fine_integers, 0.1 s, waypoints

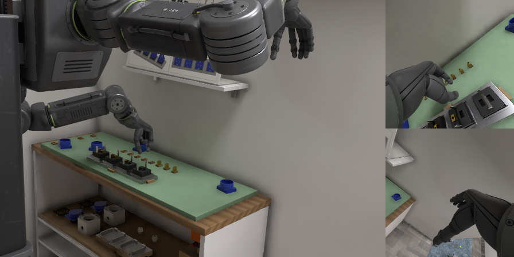R 399 -405 455, 0 0 -100, 100 0 0, 81, tips 13 -10 103, 18 89 104, 3 90 105, -11 90 102, -24 88 86. L 438 101 91, 1 -8 -100, -100 -2 -1, 10, tips 13 -23 104, 13 -56 105, 5 -37 62, -8 -34 56, -17 -33 50. Base. Camera -501 -945 550, 72 64 -26, 68 -73 6
39947,-40525,45529,-22202,-22200,9,8060,1253,-1036,10329,1775,8899,10427,330,8962,10528,-1055,8990,10218,-2367,8784,8576,43820,10098,9095,22097,-21588,949,1047,1294,-2315,10419,1308,-5579,10510,512,-3665,6225,-793,-3374,5563,-1742,-3286,5007,0,0,0

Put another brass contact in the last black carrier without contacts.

40013,-40522,45504,-22201,-22212,9,8060,1252,-1034,10329,1776,8898,10428,330,8961,10529,-1056,8989,10218,-2368,8783,8577,49425,5057,8113,22308,-21804,446,1030,1215,-2384,10422,1293,-5494,10505,559,-3665,6242,-796,-3377,5561,-1724,-3285,5021,-7,-10,-3
